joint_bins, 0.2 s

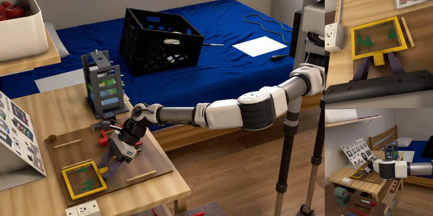R joints -6 93 107 82 129 57 -77, 871 -366 30, 65 -20 -73, -30 -95 -1, 48. Torso joints 604. Base. Camera 1382 549 878, -55 -65 -52, -74 67 -5

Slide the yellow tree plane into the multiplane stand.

128 128 128 128 128 128 128 19 128 128 128 128
